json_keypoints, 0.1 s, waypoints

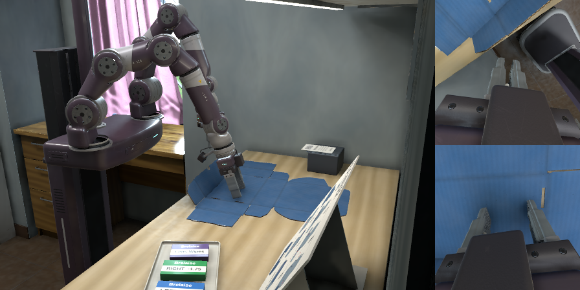R 496 -47 19, 32 2 -95, 7 -100 0, 60. L 344 158 96, 9 -6 -99, -79 -61 -3, 11. Base. Camera 797 -1186 535, -29 91 -30, 95 30 -2
{"right": {"points": [457.6, -50.1, 132.4, 493.1, -7.6, 18.7, 498.4, -87.3, 18.6]}, "left": {"points": [333.0, 165.4, 214.8, 331.5, 148.2, 95.1, 356.3, 167.4, 96.1]}, "base": [0.0, 0.0, 0.000]}

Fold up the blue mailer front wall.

{"right": {"points": [456.7, -52.4, 127.8, 490.7, -8.9, 14.0, 496.5, -88.7, 13.4]}, "left": {"points": [328.8, 188.8, 167.2, 331.9, 173.0, 47.8, 345.6, 188.9, 47.9]}, "base": [0.6, 0.1, 0.001]}
